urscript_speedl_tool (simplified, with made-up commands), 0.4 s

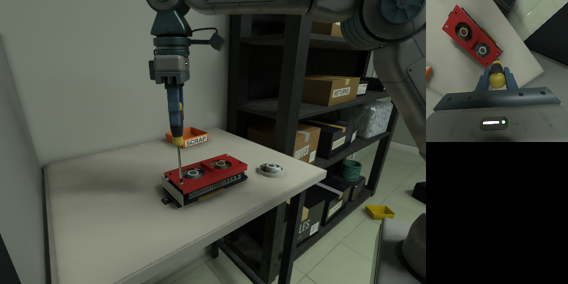R -75 116 457, 1 100 -1, -3 -1 -100, 31. Base. Camera 332, 0 35 94, 100 0 0

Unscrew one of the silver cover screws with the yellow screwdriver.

speedl(in_tool([0.001, -0.001, 0.000, -0.01, -0.01, -1.98]), a=5)
rq_move(254)
set_base([0.000, 0.000, 0.000])
